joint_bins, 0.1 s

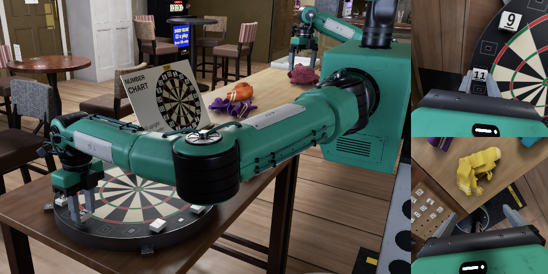R joints 104 91 -78 121 -76 112 -118, 393 -479 257, -1 0 -100, -48 -88 0, 110. L joints 76 75 -80 86 87 -86 11, 566 583 52, -1 0 -100, 0 -100 0, 33. Torso joints 574. Base. Camera -65 1085 545, 47 -80 -37, -86 -52 2

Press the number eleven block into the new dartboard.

128 128 128 128 128 128 128 255 128 128 128 128 128 128 128 54 128 128 128 128
